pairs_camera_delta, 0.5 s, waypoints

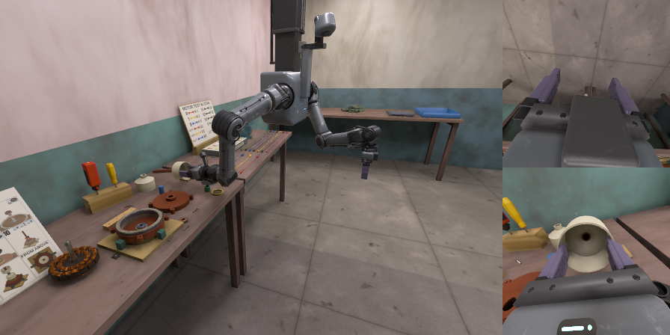R -352 17 1237, -87 -5 49, 47 -35 81, 71. L 589 28 1207, 3 93 38, -44 35 -83, 94. Base. Camera 1374, -3 -92 -38

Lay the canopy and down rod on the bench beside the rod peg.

R: position x=-9 y=+18 z=+14 grip=+23 | L: position x=+0 y=+0 z=+0 | base forward=+0 left=+0 turn_left=+0.0
